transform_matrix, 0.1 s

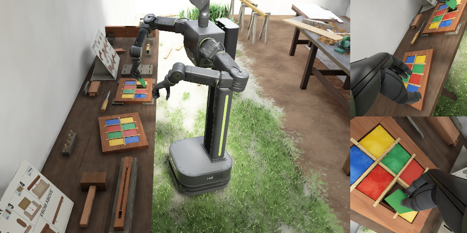R 415 -225 97, -53 8 -85, 80 -29 -52, 0, tips 13 34 105, 17 47 106, 3 46 105, -11 44 102, -23 42 92. L 397 357 268, 0 0 -100, -70 72 0, 39, tips 13 -14 105, 17 -65 106, 3 -65 105, -11 -66 102, -23 -68 92. Base. Camera 747 1710 1076, -25 -79 -55, -96 28 2
right matrix: 0.286 0.800 -0.527 0.415 0.954 -0.290 0.077 -0.225 -0.091 -0.525 -0.846 0.097; gripper: 0.000; thumb: 0.013 0.034 0.105; index: 0.017 0.047 0.106; middle: 0.003 0.046 0.105; ring: -0.011 0.044 0.102; little: -0.023 0.042 0.092
left matrix: -0.717 -0.697 0.001 0.397 -0.697 0.717 -0.004 0.357 0.002 -0.003 -1.000 0.268; gripper: 0.039; thumb: 0.013 -0.014 0.105; index: 0.017 -0.065 0.106; middle: 0.003 -0.065 0.105; ring: -0.011 -0.066 0.102; little: -0.023 -0.068 0.092
base: 0.000 0.000 0.000

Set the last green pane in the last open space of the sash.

right matrix: 0.285 0.796 -0.534 0.415 0.955 -0.284 0.086 -0.225 -0.083 -0.535 -0.841 0.096; thumb: 0.012 0.043 0.102; index: 0.017 0.041 0.103; middle: 0.003 0.044 0.104; ring: -0.010 0.042 0.101
left thumb: 0.013 -0.013 0.105; ring: -0.010 -0.066 0.102
